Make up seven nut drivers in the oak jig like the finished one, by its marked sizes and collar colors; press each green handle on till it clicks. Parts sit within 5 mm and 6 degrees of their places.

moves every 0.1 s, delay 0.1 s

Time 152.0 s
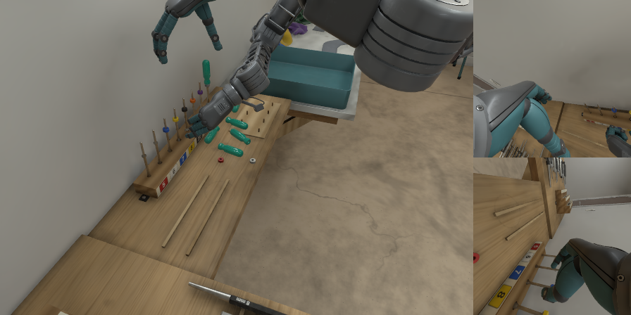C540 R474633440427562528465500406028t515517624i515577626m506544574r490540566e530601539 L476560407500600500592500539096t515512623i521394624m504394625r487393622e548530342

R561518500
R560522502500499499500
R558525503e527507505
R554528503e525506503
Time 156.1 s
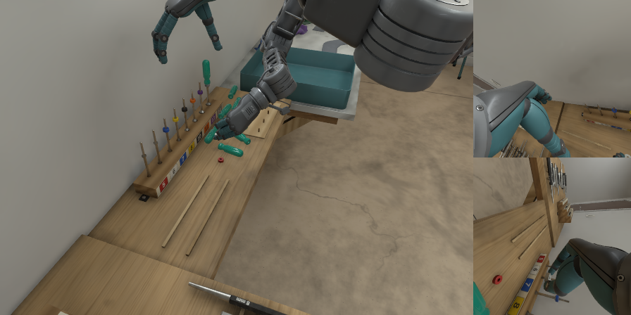C540 R481630434427563527466500406007t515530625i516559626m506544569r490541561e531604533 L476560407500600500592500539096t515512623i521394624m504394625r487393622e548530342

R438476488e465488482
R439480489e468487482
R440484490499501500500e472487483
R448491494
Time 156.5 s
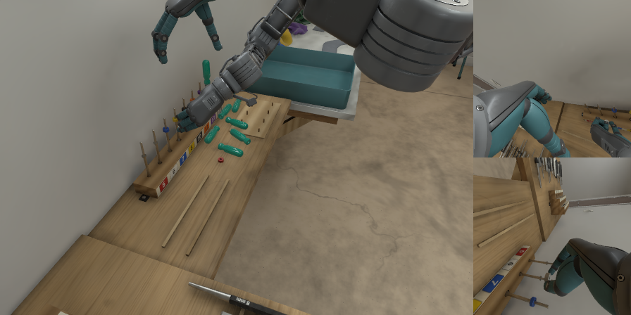C540 R456621430427563527466501406007t515530625i516559626m506544569r490541561e518600526 L476559407500600500592500539096t515512623i521394624m504394625r487393622e548530342

R461497498
R478501500
hold
R499501500t502506499
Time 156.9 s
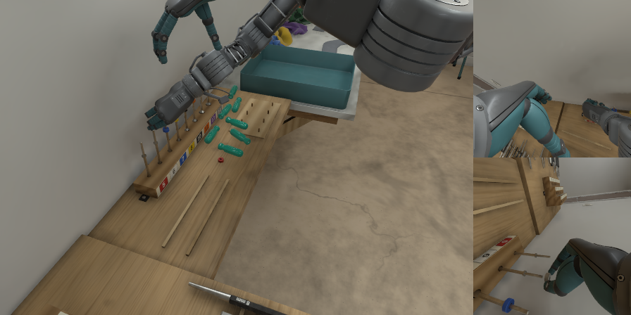C540 R442619429428564527465500406007t515530625i516559626m506544569r490541561e514597523 L476560407500600500592500539096t515512623i521394624m504394625r487393622e548530342

hold
hold
R500502500
R501505500
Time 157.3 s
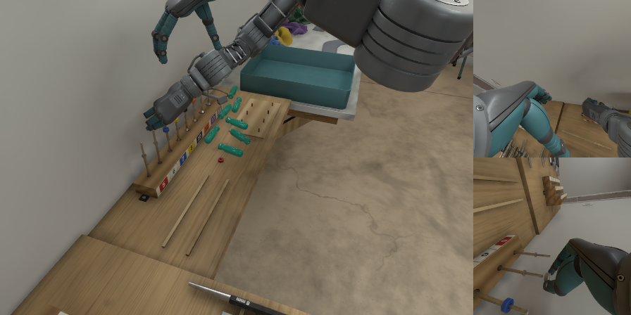C540 R442620429428563527465500406007t516529625i516559626m506544569r490541561e514597523 L476560407500600500592500539096t515512623i521394624m504394625r487393622e548530342

R501506500
R501506500
R500506500
R500506500
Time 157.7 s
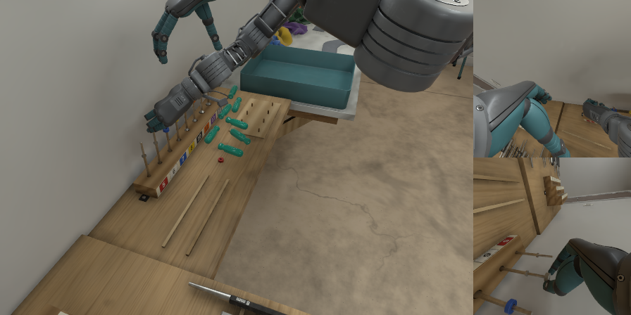C540 R442621429428563527465500406007t516529625i516559626m506544569r490541561e515598523 L476560407500600500592500539096t515512623i521394624m504394625r487393622e548530342

R500507500
R500509500
R500513500501500500500t500506498
R500515500
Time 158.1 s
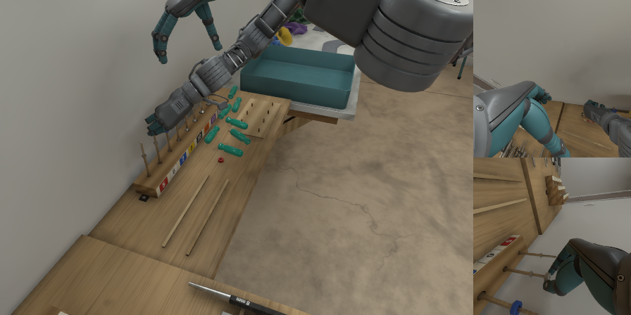C540 R442625429428563527465500406007t516529625i516559626m506544569r490541561e516599523 L476560407500600500592500539096t515512623i521394624m504394625r487393622e548530342

R500516500
R500515500
R500512501
R500508500
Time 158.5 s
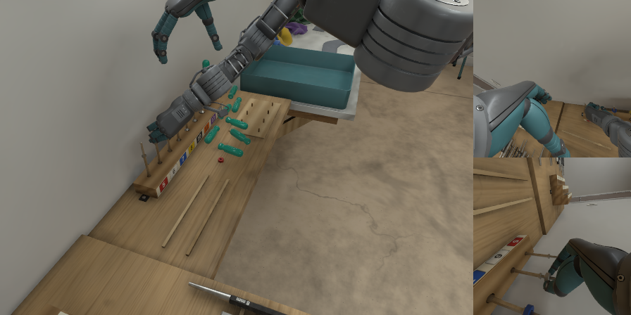C540 R442631429428563528465501406007t516530624i516559626m506544569r490541561e517600523 L476560407500600500592500539096t515512623i521394624m504394625r487393622e548530342

hold
hold
hold
Rt500504499i501495498
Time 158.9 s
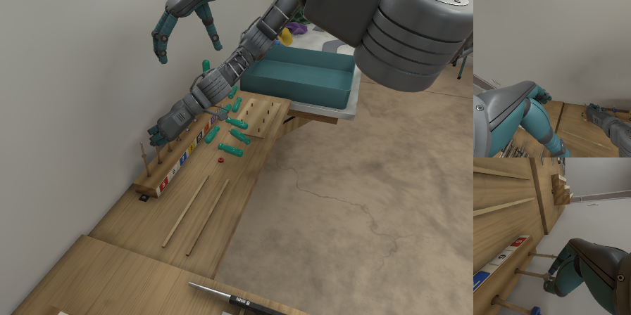C540 R442633429428563528465501406007t516530624i516559626m506544569r490541561e518600523 L476560407500600500592500539096t515512623i521394624m504394625r487393622e548530342

Rt500501500i500498500
Rt500499500i500501500
Rt500497500i499503500
Rt500495500i499505500
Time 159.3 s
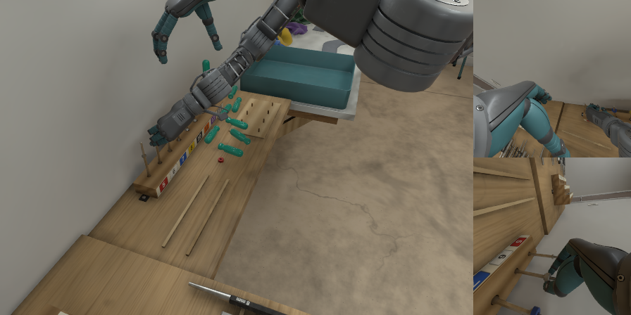C540 R442633429428563528465501406009t515528625i516560627m506544569r490541561e518600523 L476560407500600500592500539096t515512623i521394624m504394625r487393622e548530342

Rt500484499i499520498m500500502r500499502
Rt500488500i500516499r500499504
Rt500494500i500511499m500500502
Rt500501500i500502500m500500504r500500503
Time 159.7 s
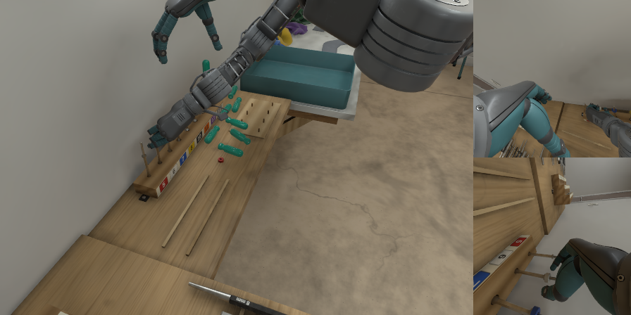C540 R442633429428563528465501406030t515515624i515576625m506544570r491540564e518600523 L476560407500600500592500539096t515512623i521394624m504394625r487393622e548530342

hold
hold
hold
R501500500
R510497498
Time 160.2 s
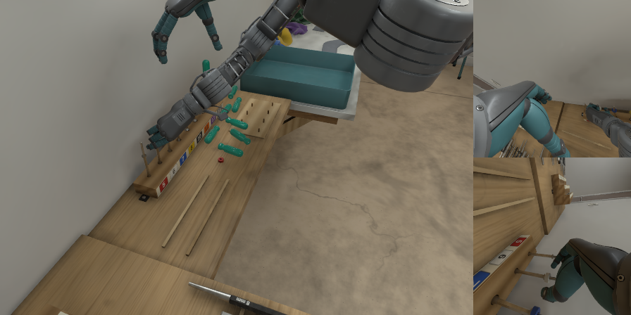C540 R442633429428563528465501406028t515517624i515577625m506544574r491540566e518600523 L476560407500600500592500539096t515512623i521394624m504394625r487393622e548530342

R521495497
R538497499500504500500
R550502504500509500500
R556510510500514500500e531517498
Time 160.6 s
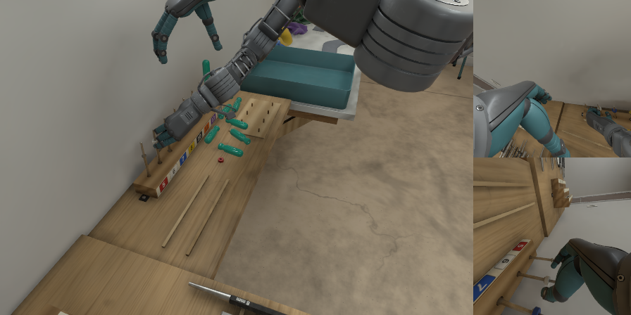C540 R452631429429563530462501408028t515517624i515577625m506544574r491540566e524604523 L476560407500600500592500539096t515512623i521394624m504394625r487393622e548530342

R554517515500518500500e534517496
R549523519500521500500e536516493
R546528519500522500500e536515491
R541532519500521500500e533512492
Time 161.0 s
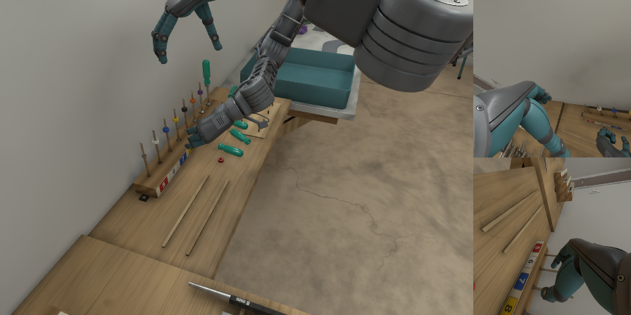C540 R474639435438564546440500420028t515517624i515577625m506544574r491540566e538610521 L476560407500600500592500539096t515512623i521394624m504394625r487393622e548530342

R534534518500518500500
R523530513501512500500
R512524508501506500500
R504513503
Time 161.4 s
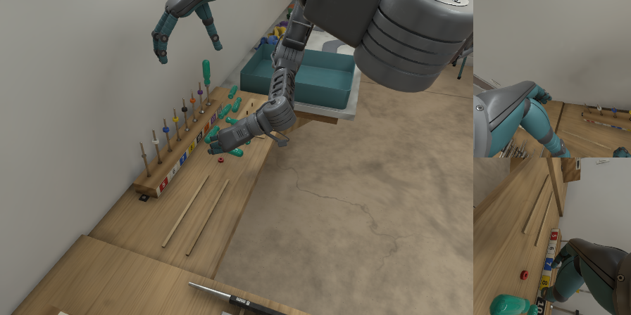C540 R486651442449563558425500434028t515517624i515577625m506544574r490540566e546613519 L476560407500600500592500539096t515512623i521394624m504394625r487393622e548530342

hold
hold
hold
R499508499500501500500t500505500i500495500
R499515499
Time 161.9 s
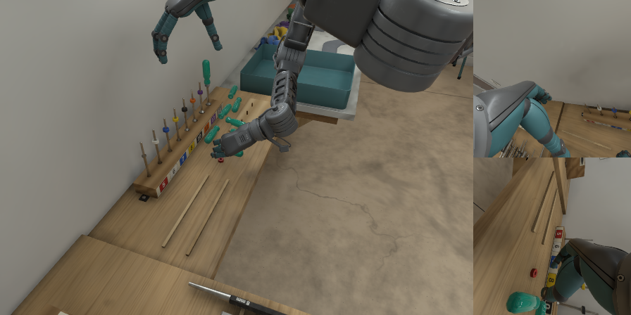C540 R487653442449563559424500435028t515517624i515577625m506544574r491540566e547613519 L476560407500600500592500539096t515512623i521394624m504394625r487393622e548530342

R499520499i500495500
R500518499499500499500t500504500i500495500
R500514499t500504500i500495500
R500509500i500495500
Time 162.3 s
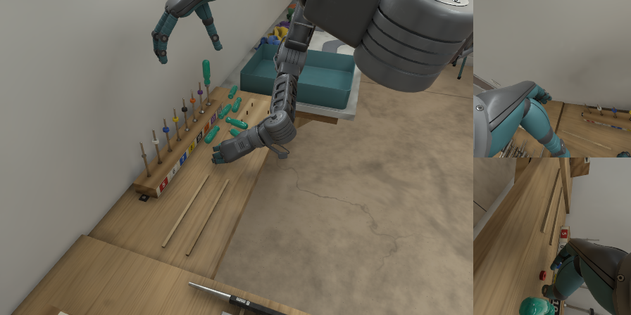C540 R487661442450564559423500436020t516523624i515571626m506544574r491540566e548613517 L476560407500600500592500539096t515512623i521394624m504394625r487393622e548530342

Rt500504500i500494500
Rt499504500i500494500
Rt500504500i500494500
R500501500t500504500i500494500
